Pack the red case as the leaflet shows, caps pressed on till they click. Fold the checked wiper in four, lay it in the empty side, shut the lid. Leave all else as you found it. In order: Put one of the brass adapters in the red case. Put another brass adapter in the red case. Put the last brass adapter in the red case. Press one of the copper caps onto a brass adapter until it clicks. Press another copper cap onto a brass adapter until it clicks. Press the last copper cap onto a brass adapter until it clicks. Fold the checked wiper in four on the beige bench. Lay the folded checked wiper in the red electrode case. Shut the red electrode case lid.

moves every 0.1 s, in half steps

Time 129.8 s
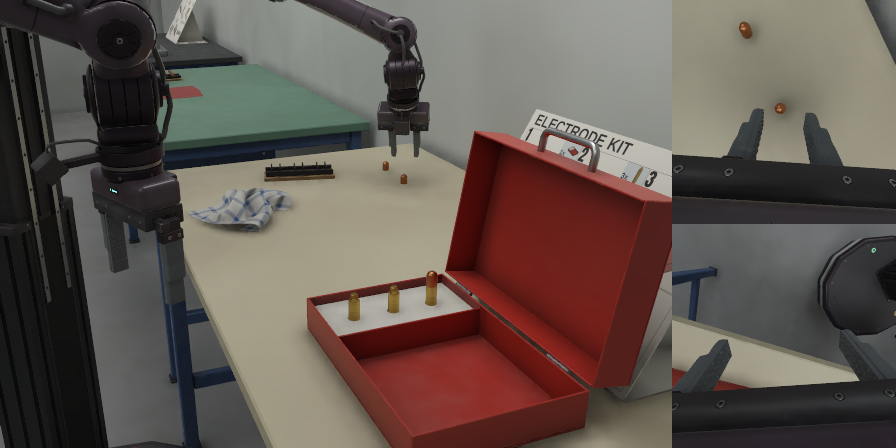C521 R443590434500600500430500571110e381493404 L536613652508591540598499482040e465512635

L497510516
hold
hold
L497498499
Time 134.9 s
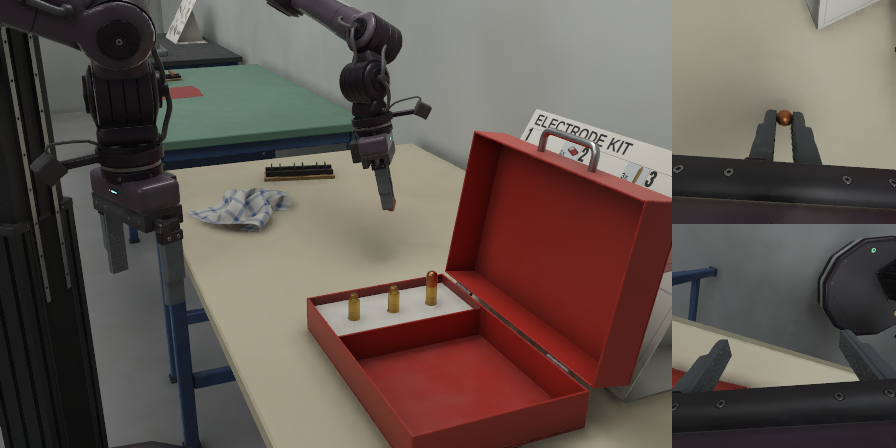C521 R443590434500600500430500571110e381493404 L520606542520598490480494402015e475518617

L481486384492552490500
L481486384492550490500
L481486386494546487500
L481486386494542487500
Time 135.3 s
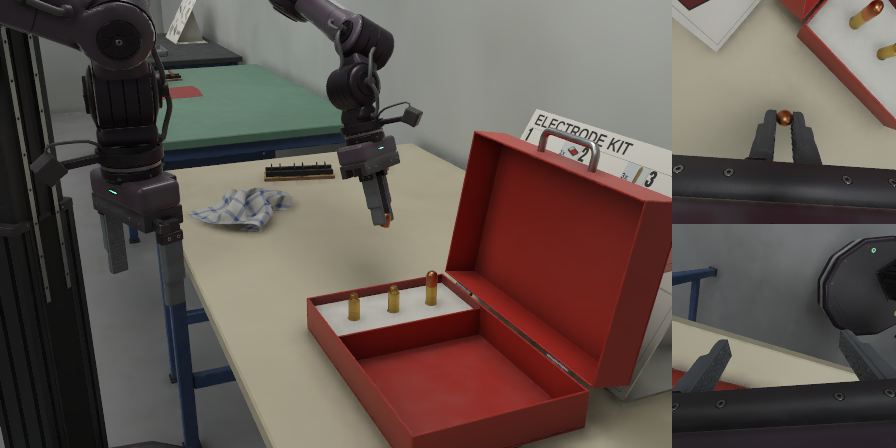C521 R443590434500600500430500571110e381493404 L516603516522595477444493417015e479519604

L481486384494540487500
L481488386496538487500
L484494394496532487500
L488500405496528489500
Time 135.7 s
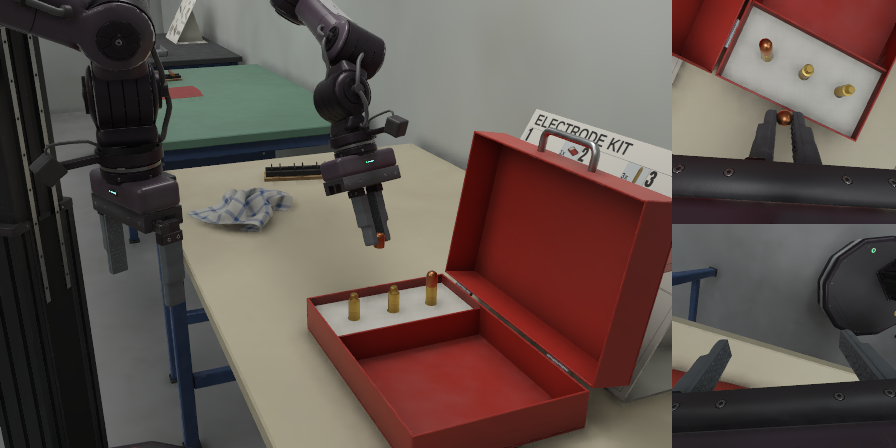C521 R443590434500600500430500571110e381493404 L512602491523592469423497436015e481519587

L495514428497520491500
L501526453498510494500
L501518479497504499500
L499504498
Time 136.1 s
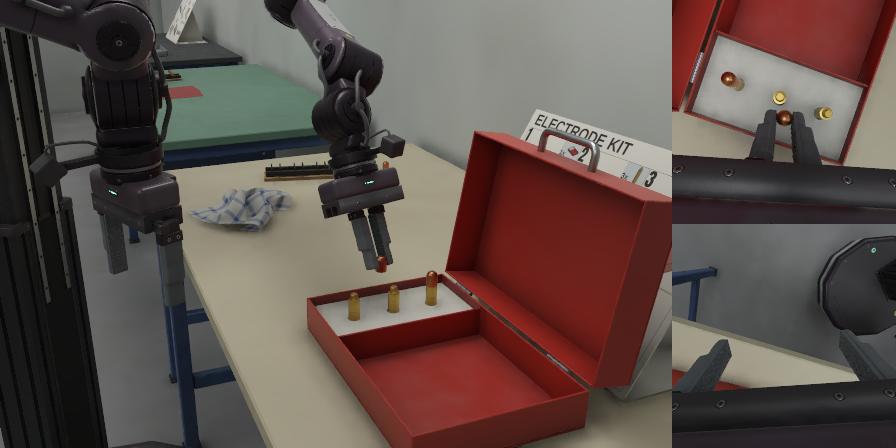C521 R443590434500600500430500571110e381493404 L512606481524591466419499442015e480520576

hold
hold
hold
hold
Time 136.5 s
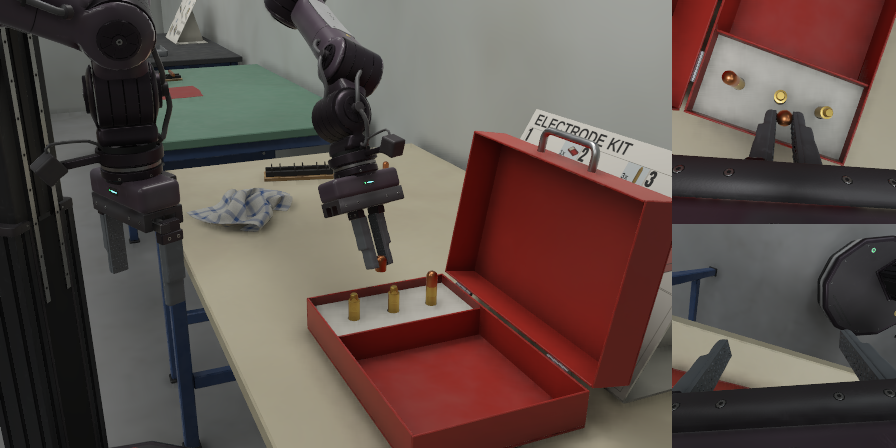C521 R443590434500600500430500571110e381493404 L512606481524591465419499442015e480520577

L499500503
L499500504
hold
hold
hold
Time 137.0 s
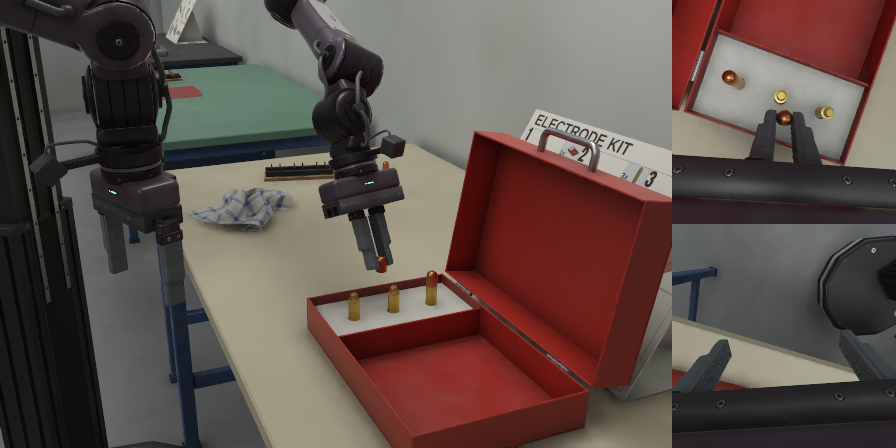C521 R443590434500600500430500571110e381493404 L512606481524591465419499442015e480520577

L510502491
L520508479
L518512479
L513512487
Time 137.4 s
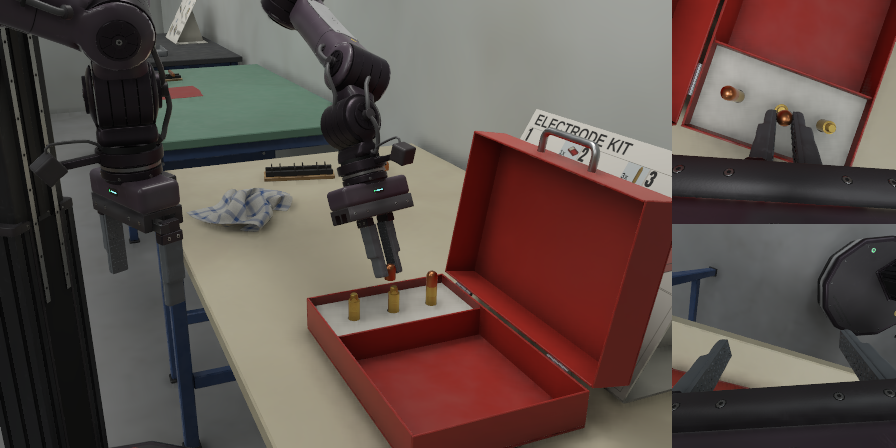C521 R443590434500600500430500571110e381493404 L516608477523591466419499442015e479520571

L506506498
hold
hold
hold
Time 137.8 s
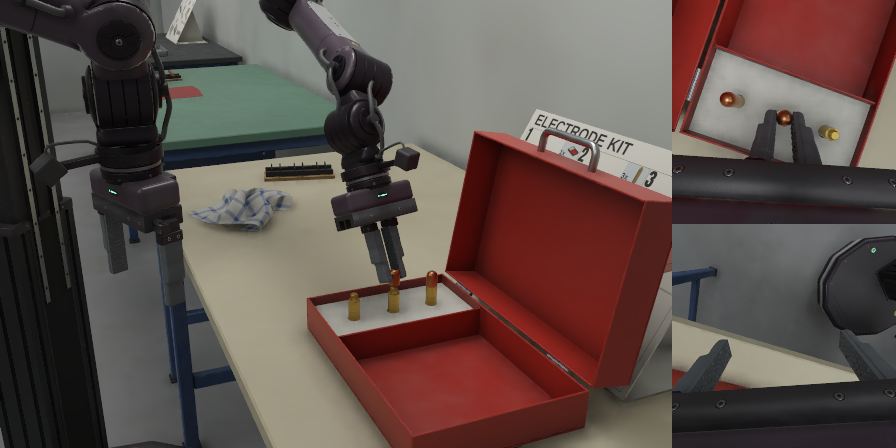C521 R443590434500600500430500571110e381493404 L517609477524591465419499442015e478520570

hold
L498504501
L498508501
L497508503
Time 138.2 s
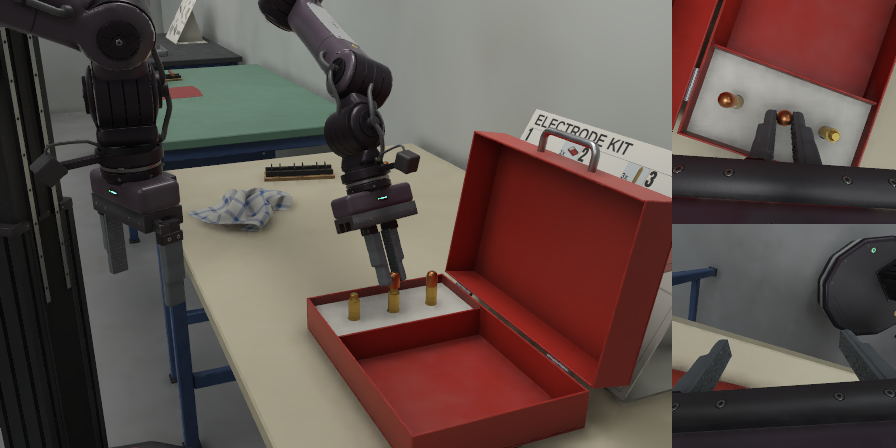C521 R443590434500600500430500571110e381493404 L517611477523591465419499442015e478520569

L497508505
L497514505
L497518505
L498522507
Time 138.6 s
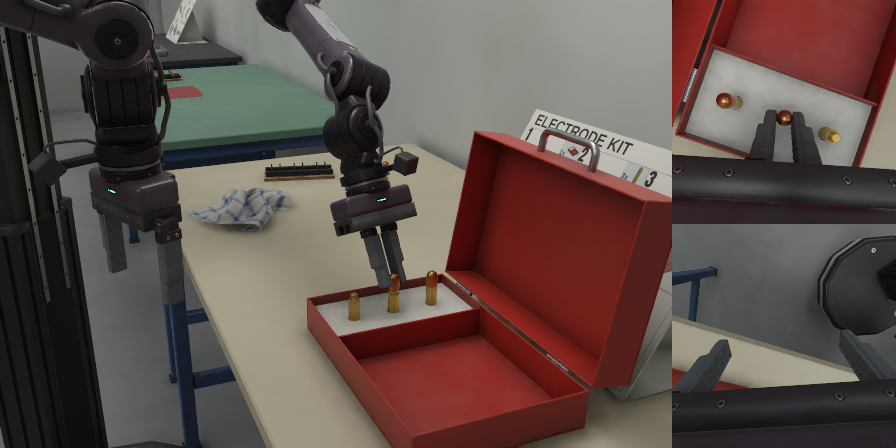C521 R443590434500600500430500571110e381493404 L516612477524591465419499442015e477521568

L501516502500500500500
L497516505
L497520505
hold
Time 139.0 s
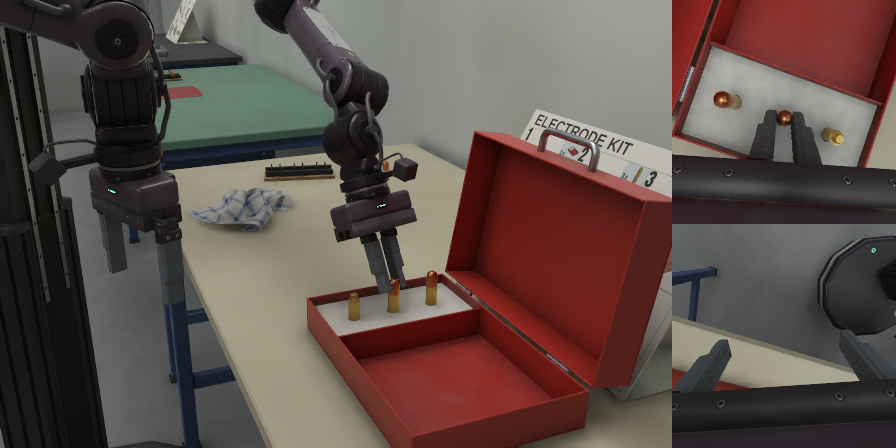C521 R443590434500600500430500571110e382493404 L517613477525590464419499442015e477521568

hold
hold
L499500503500500500500
L499500503501500502500
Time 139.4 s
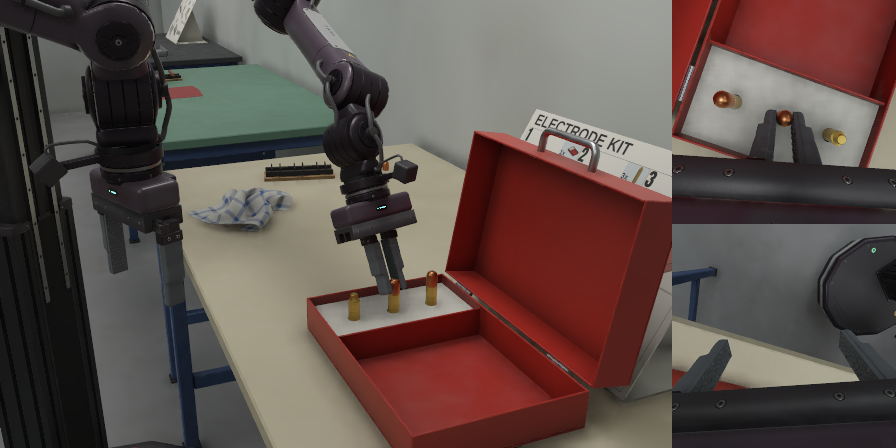C521 R443590434500600500430500571110e382493404 L517614477525590465419500442015e477521568

hold
L497500503500500500500
hold
hold
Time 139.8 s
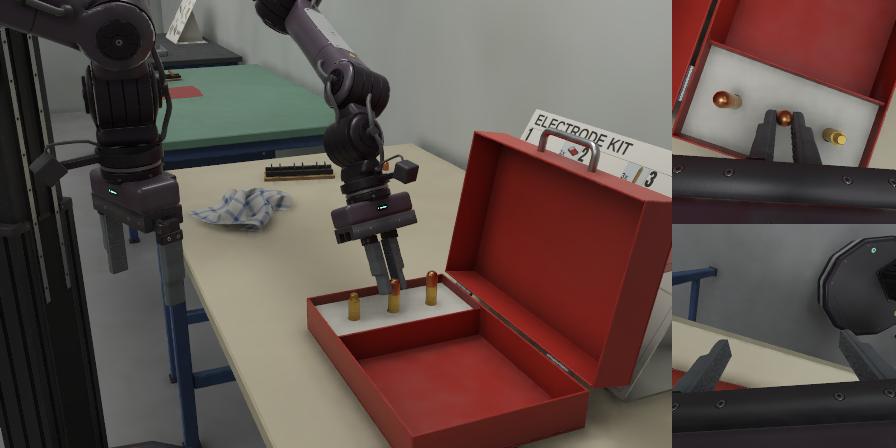C521 R443590434500600500430500571110e381493404 L517614477524591465419499442015e477521568

L499498503
hold
hold
hold
L499498503500500500519
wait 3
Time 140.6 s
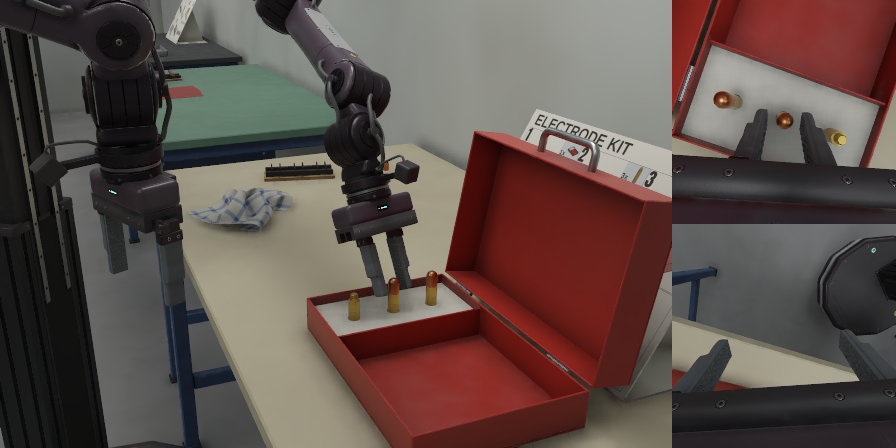C521 R443590434500600500430500571110e381493404 L517614477524591465419499442034e477521568

hold
hold
L497492503
L495470510
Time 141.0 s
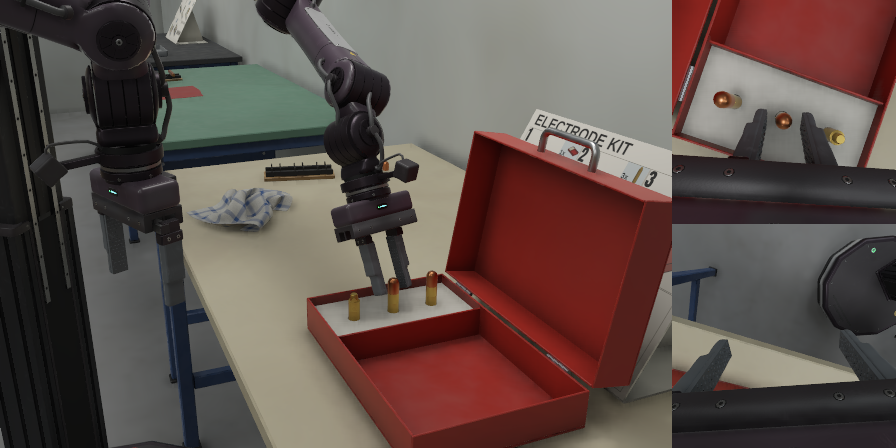C521 R443590434500600500430500571110e381493404 L517612477524591465419499442034e477521568

L495448523501500502500
L499452553501492504500
L501468586502484506506
L503482611502480506500
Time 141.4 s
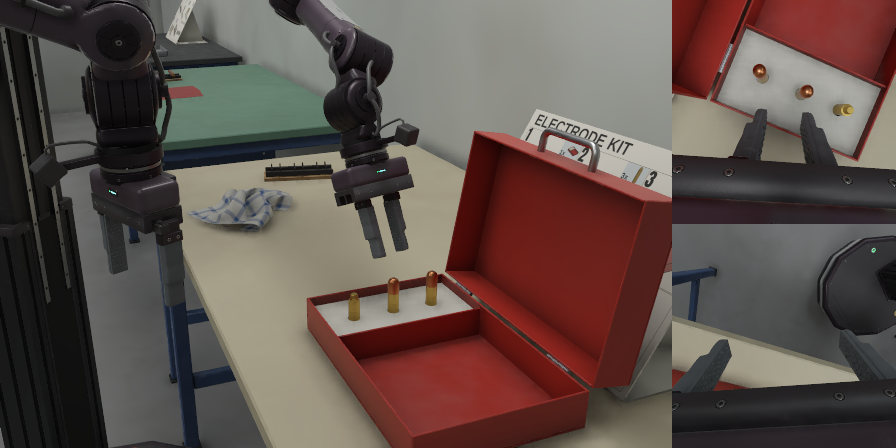C521 R443590434500600500430500571110e381493404 L517603490524592468424498435034e481519581

L504492621504478507500
L505498623504476507500
L503504623503472508500
L505506623504472507500
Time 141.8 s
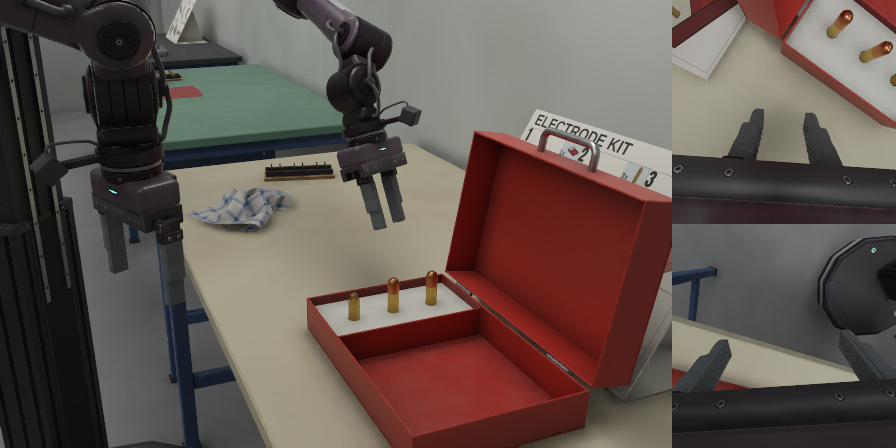C521 R443590434500600500430500571110e381493404 L518603518525594475438496422040e480518603

L505506623504472507500
L504504621504468505500
L503504623504466505500
L505504623504466505500
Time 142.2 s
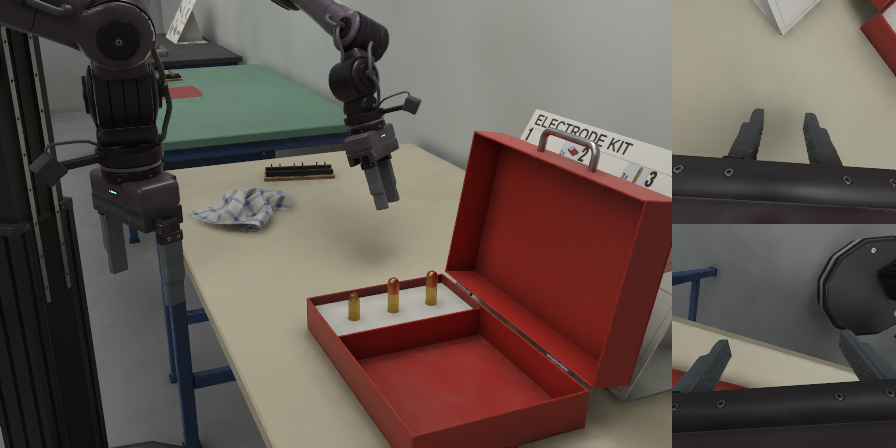C521 R443590434500600500430500571110e381493404 L520604545526595484459496409040e474515620

L507504622504466505500
L506504620504464505500
L504504621503462503500
L505504623504462501500
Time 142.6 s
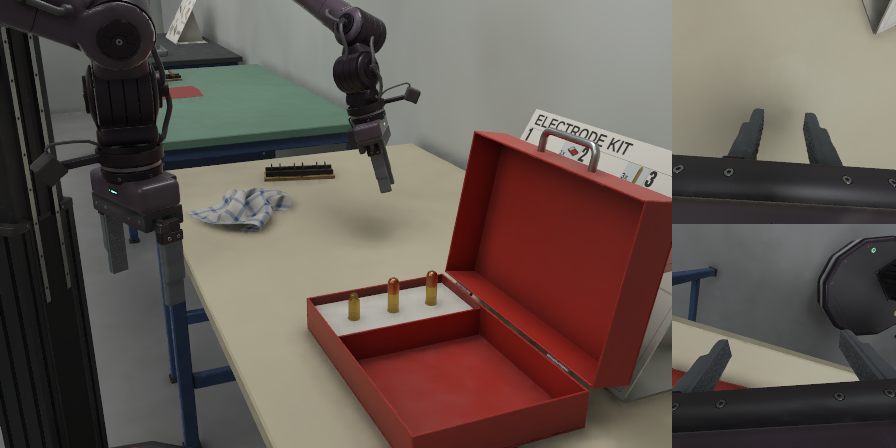C521 R443590434500600500430500571110e381493404 L521605572526596495487498401040e467510634

L505504623504460501500
L504504621504460501500
L504504621506462498500
R498500501 L504502621505462496500
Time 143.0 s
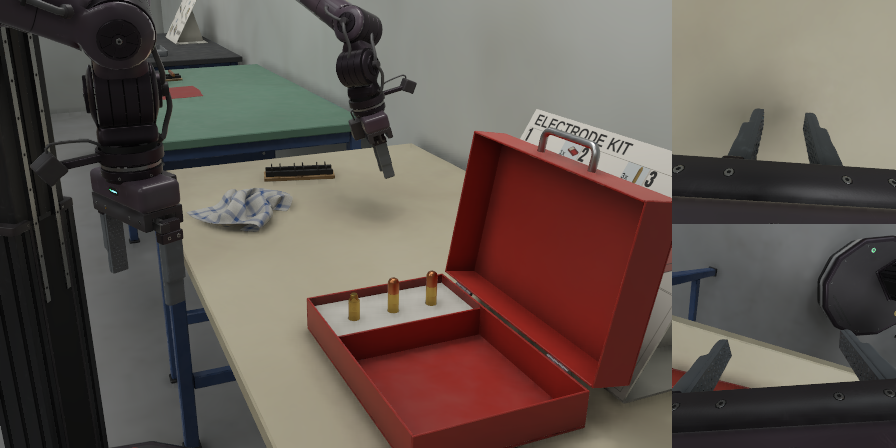C521 R443590434500600500430500571110e381493404 L522606599527596506518502402040e459505644

L504502621503462497500
L504504621503464497500
L504502621504466494500
L504502621504468494500
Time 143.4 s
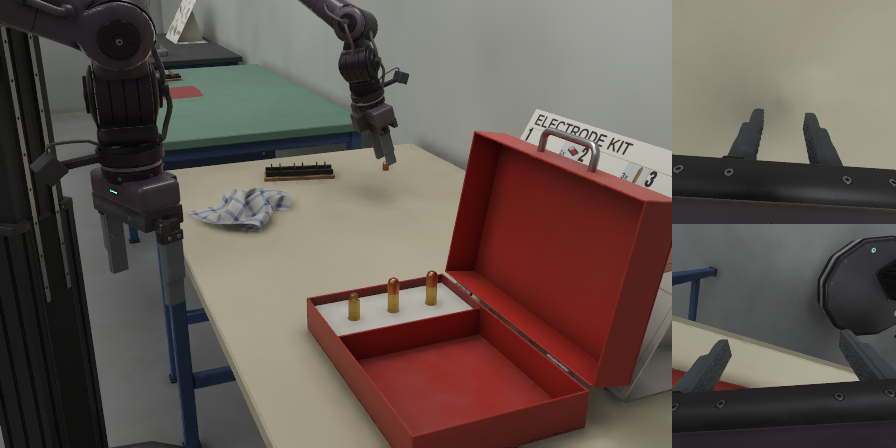C521 R443590434500600500430500571110e381493404 L524607626527595516544503410040e453500650

L505502618504470494500
L503502619504470492500
L503502619502472493500
L503504619502474493500
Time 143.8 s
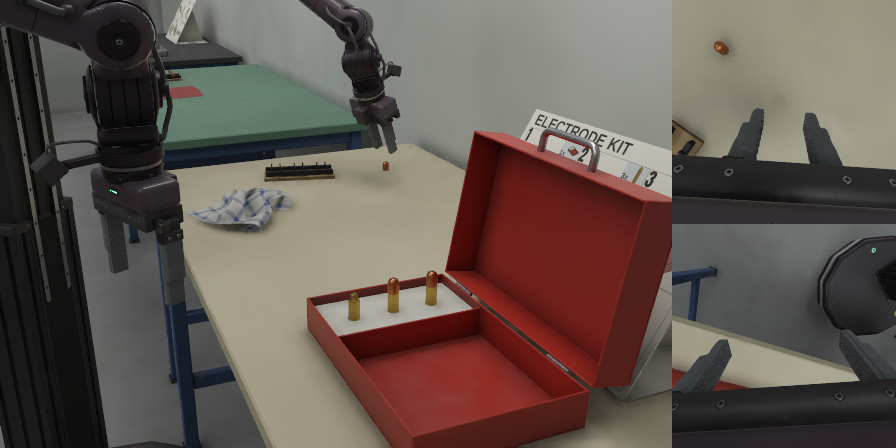C521 R443590434500600500430500571110e381493404 L525608653527593524563502422040e449497653

L503502619504476492500
L503504613504478492500
L504510602502480493500
L500520578503484495500
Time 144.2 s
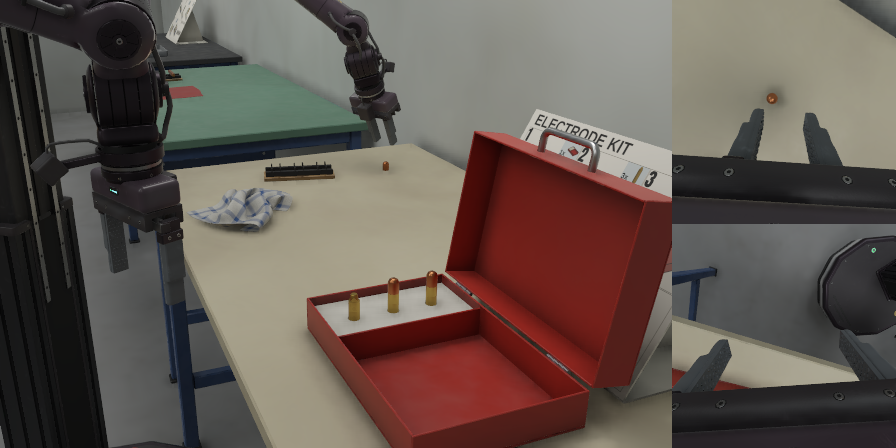C521 R443590434500600500430500571110e381493404 L526611677527591530575500434040e449498652

L500526551503490497500
L499518523
hold
hold
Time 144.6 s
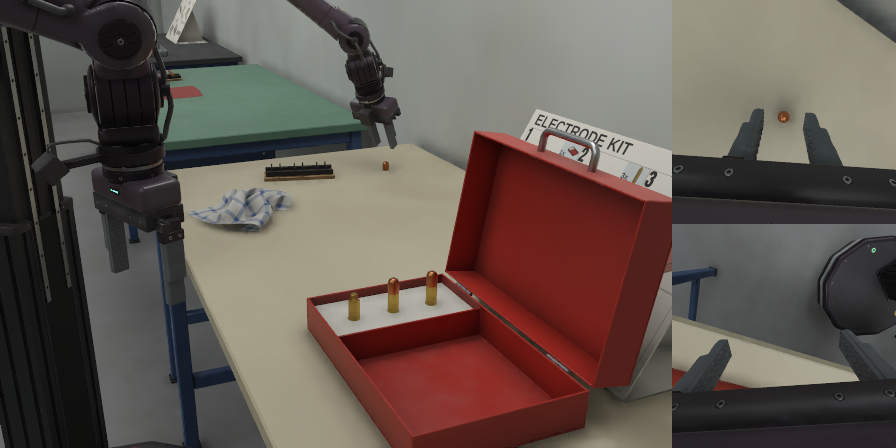C521 R443590434500600500430500571110e381493404 L527614682526591532577500436040e451502650

hold
hold
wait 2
L499496496
hold
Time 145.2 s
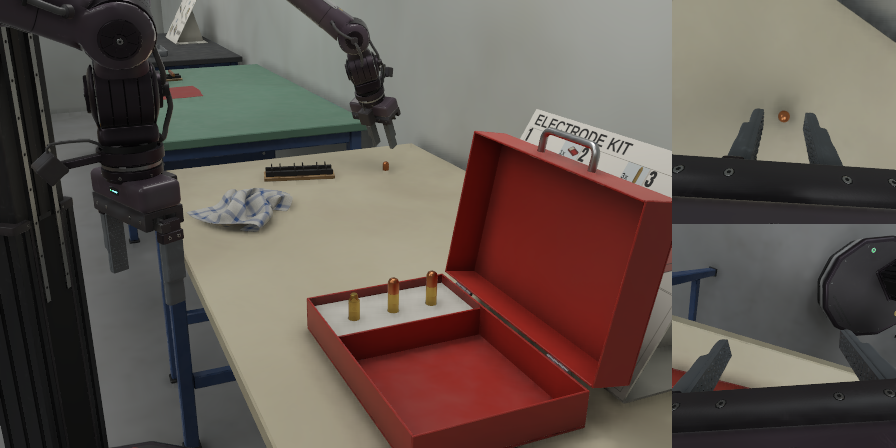C521 R443590434500600500430500571110e381493404 L527614682526591532577500436040e451502650

hold
hold
L500524500e516516484
L502548499
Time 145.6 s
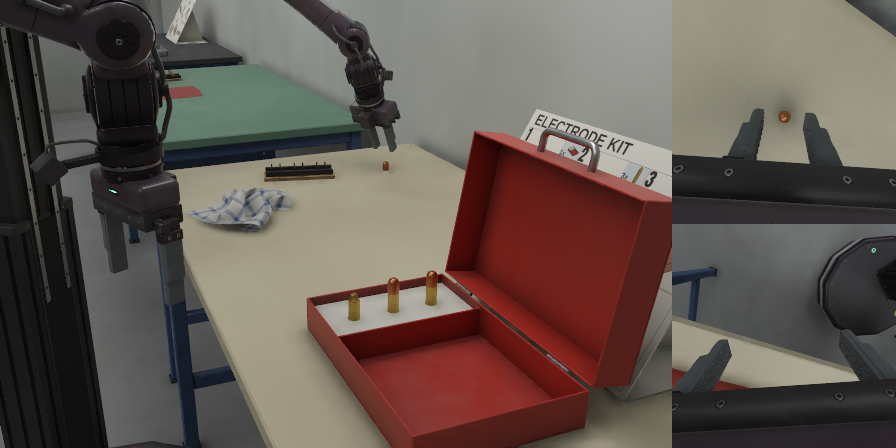C521 R443590434500600500430500571110e381493404 L527618682526591532577500436040e452503649

L503552497501498497500
L498548501
L497536499500500500500
L497524499
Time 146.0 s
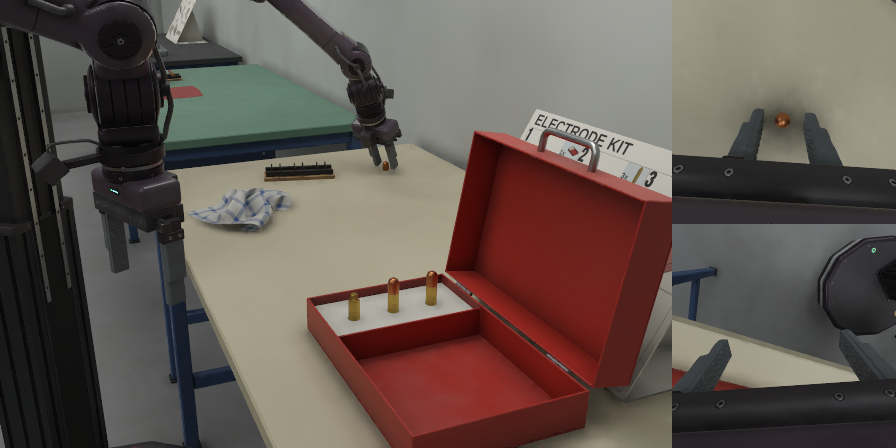C521 R443590434500600500430500571110e381493404 L528628682527591532577500437040e456512643

L496510499
hold
hold
hold
L497498499500500500460
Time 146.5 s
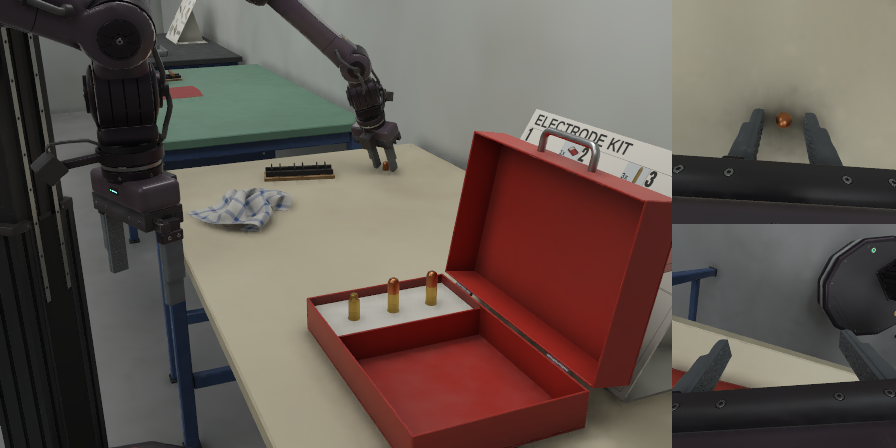C521 R443590434500600500430500571110e381493404 L527629682527591532577500437040e457514641

hold
hold
hold
hold
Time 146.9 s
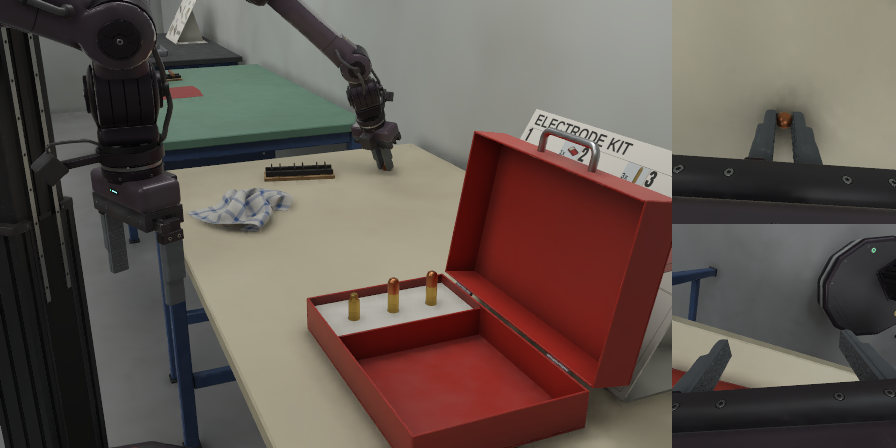C521 R443590434500600500430500571110e381493404 L527629682527591532577500437015e457514641

hold
hold
hold
L499468496
L498440486500502500500
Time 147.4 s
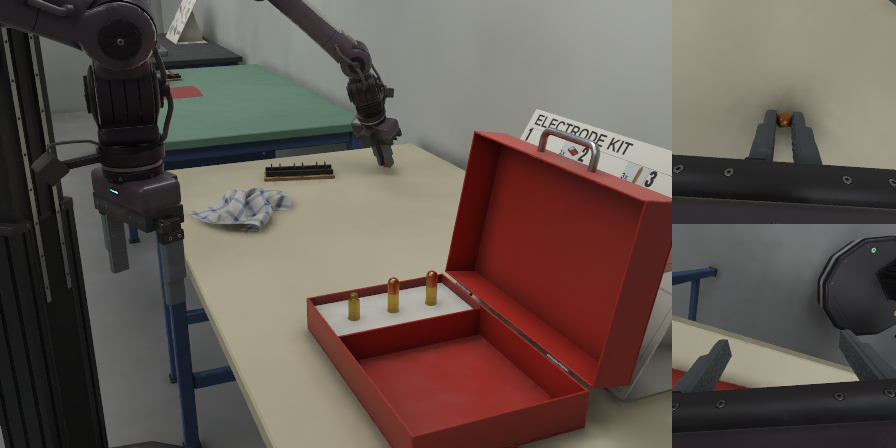C521 R443590434500600500430500571110e381493404 L528624681527591533577500437015e456511643

L491440454499510503500
L486454418497516505500
L484466394499522509500
L483476384497526509500
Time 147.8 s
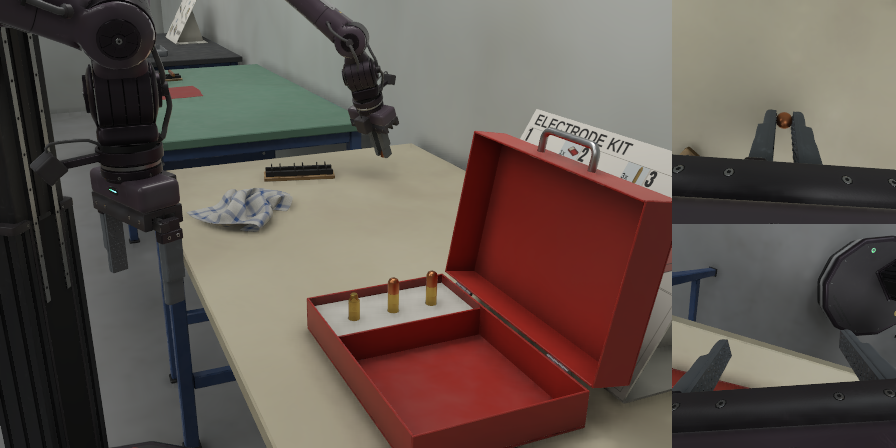C521 R443590434500600500430500571110e381493404 L525615662526592528568503426015e451501651

L483484379497530509500
L481488380497530509500
L481490380497532509500
L481488380497534509500
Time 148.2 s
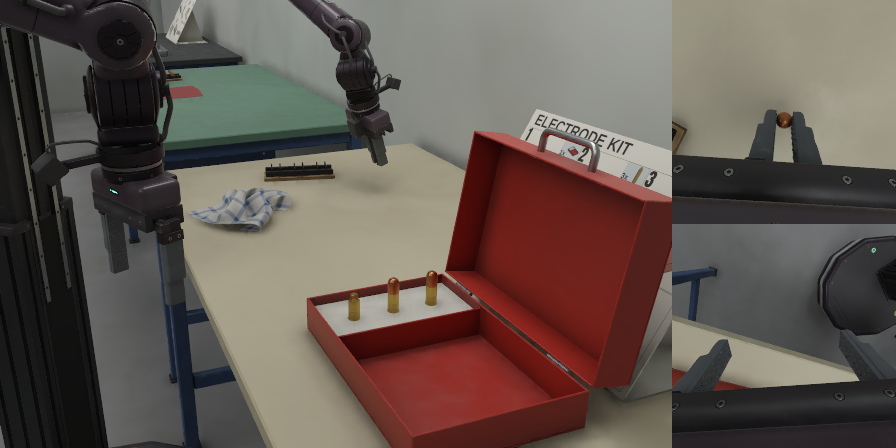C521 R443590434500600500430500571110e381493404 L521613636525595519547505412015e451499651

L483488377496536508500
L483490377494538508500
L481490378494538508500
L481490378496540506500e528516476
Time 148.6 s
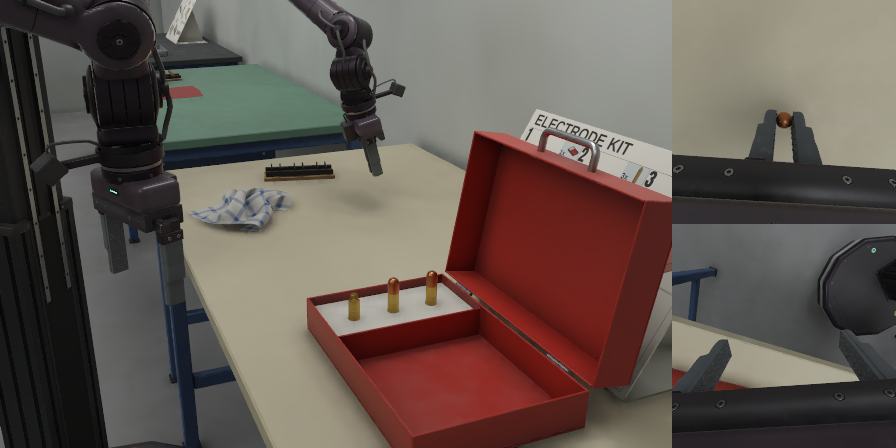C521 R443590434500600500430500571110e381493404 L517610608524597509519504402015e454502648

L481490380495542504500
L483488379493544504500
L481490380495546504500
L481490378494546502500
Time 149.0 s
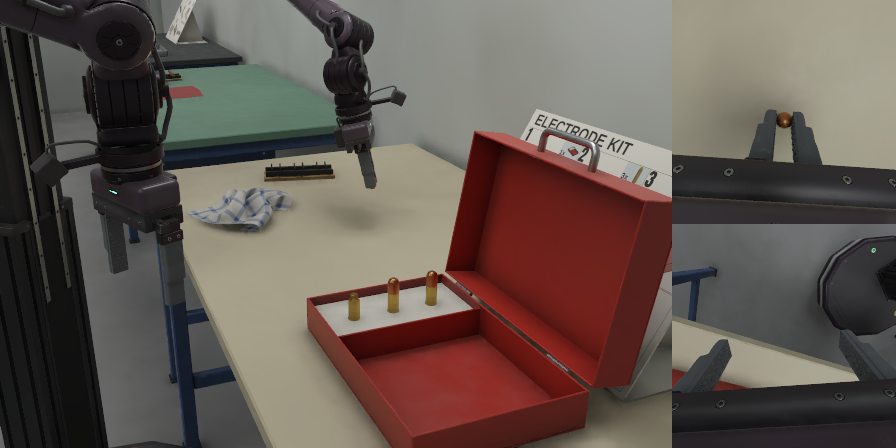C521 R443590434500600500430500571110e381493404 L513609581522597497484500401015e461507642

L481488378494544500500
L481488380493544498500
L482488382493544498500
L481488380493542498500
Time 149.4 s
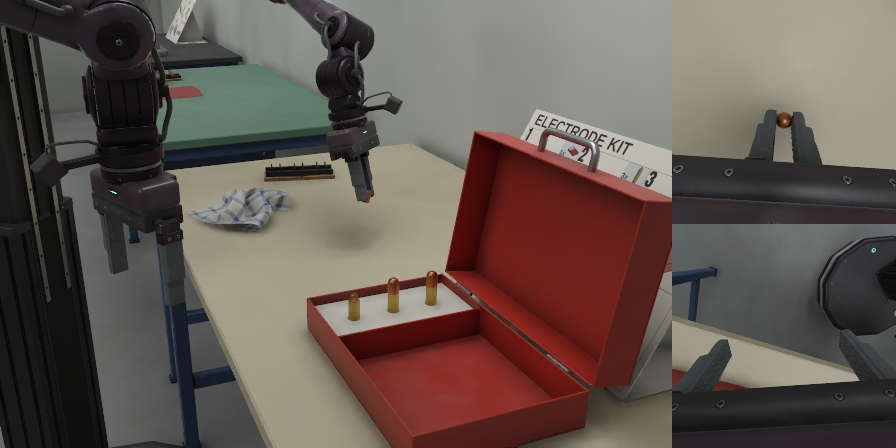C521 R443590434500600500430500571110e381493404 L510606553520597485452496412015e468513632

L479488380492540496500e538520437
L481488380494540494500
L482488382494538494500
L480488382494536494500
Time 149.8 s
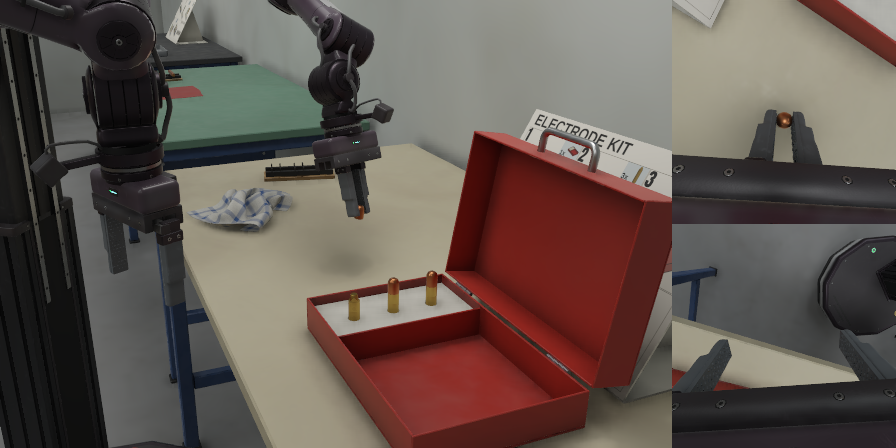C521 R443590434500600500430500571110e381493404 L506604526517595475428495431015e475517617

L480488382493534492500
L482486382493530492500
L483488384494528494500
L483492384494528494500
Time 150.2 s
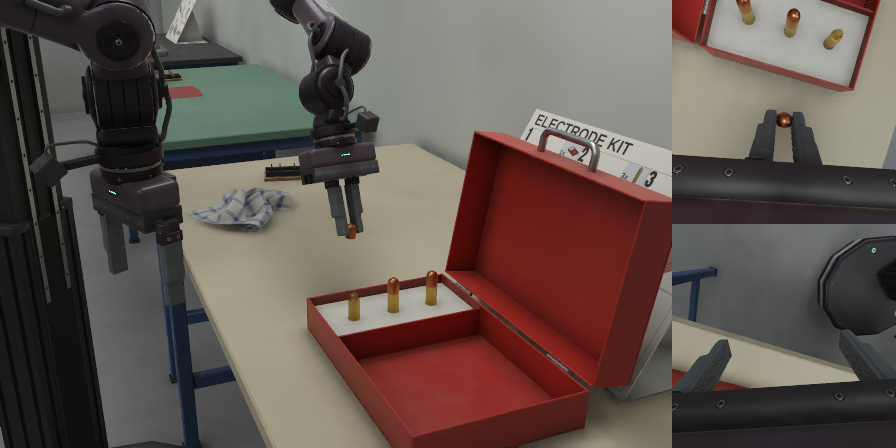C521 R443590434500600500430500571110e381493404 L502602499515593466413496450015e480520598

L485494389493526492500
L486500401493522492500
L494514424496516495500
L498526450497508497500
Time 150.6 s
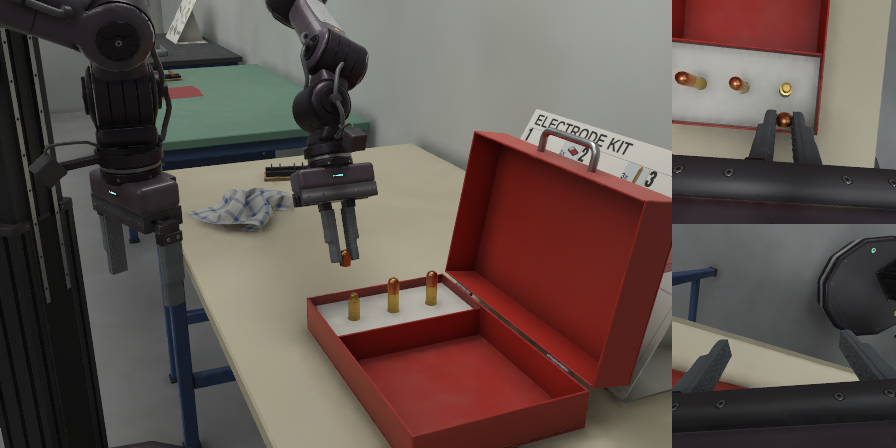C521 R443590434500600500430500571110e381493404 L500604478514591461407499464015e480520580

L501518477
L499504496499500498500
hold
hold
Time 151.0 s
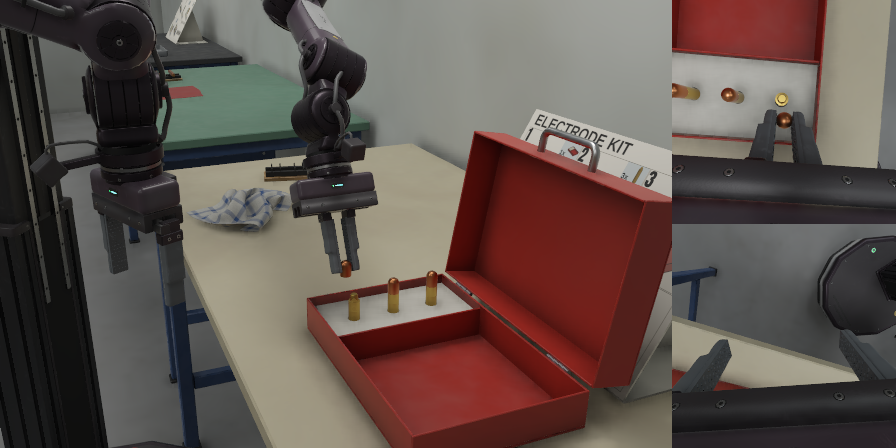C521 R443590434500600500430500571110e381493404 L500606476515591461406500465015e479521576

hold
L499500503
L503502495
L508508480
L513512475
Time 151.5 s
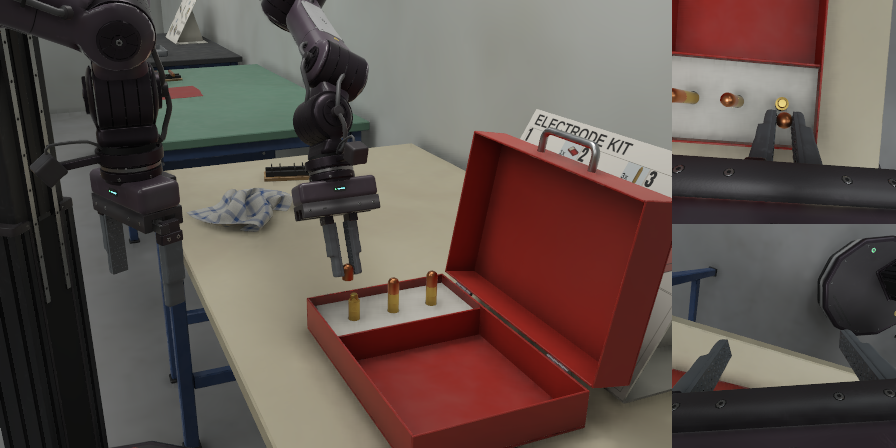C521 R443590434500600500430500571110e381493404 L501607474515591461407500464015e479521573

L508514480
L505510490
hold
hold
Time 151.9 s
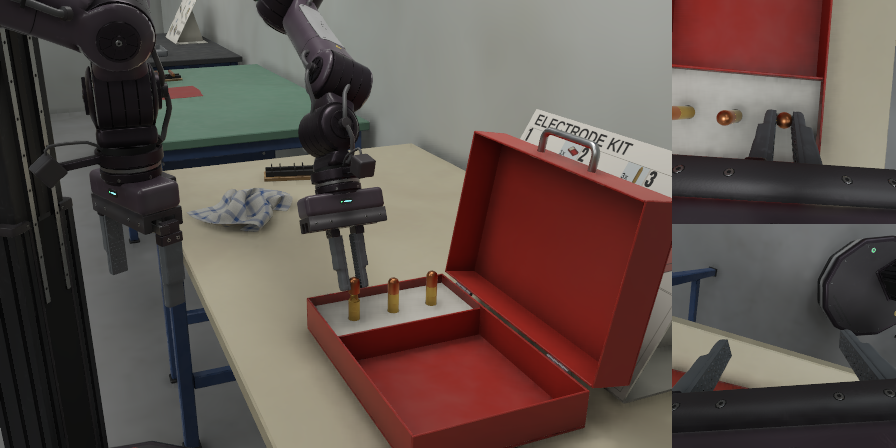C521 R443590434500600500430500571110e381493404 L503609471515591461407500465015e477521569

L497498505
hold
hold
hold
L499500504
